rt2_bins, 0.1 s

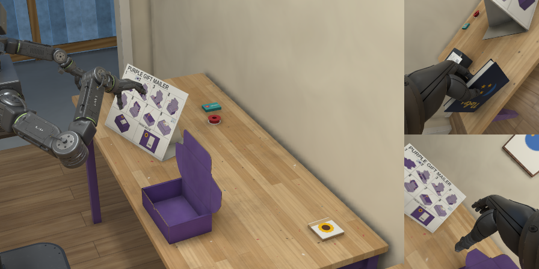R 499 -201 1127, 32 11 -94, 88 33 33, 81, tips 12 -10 103, 18 89 104, 3 89 105, -11 90 102, -23 85 87. L 470 495 865, 0 0 -100, -96 26 0, 8, tips 14 -28 104, 20 -49 105, 4 -49 105, -10 -47 102, -23 -46 92. Base. Camera -53 -2121 2118, 35 79 -50, 92 -40 0

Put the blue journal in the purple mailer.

0 128 128 128 128 128 128 0 128 128 128 128 128 128 128 128 128 128 128 128 128 128 128 128 128 137 128 128 128 255 128 128 128 128 128 128 128 128 128 128 129 127 129 129 127 128 128 128
